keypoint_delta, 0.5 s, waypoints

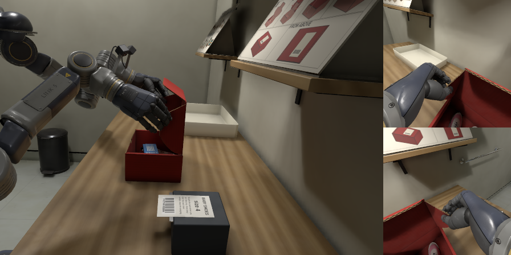R -56 187 649, 58 67 47, 69 -11 -71, 0, tips 16 38 124, 23 52 126, 5 50 125, -12 47 121, -28 49 109. L -81 188 894, 67 66 -33, -52 11 -84, 0, tips 18 -40 124, 22 -56 126, 4 -51 124, -12 -46 120, -27 -49 109. Base. Camera 1193, 3 30 95, 100 -9 0

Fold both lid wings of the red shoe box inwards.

R462525529514491496518489488t500521491i496486494m500496497r500499500l500500500 L473519465515493509513491511t500480491i498516493m501502499r500500500l500500500 B500501500
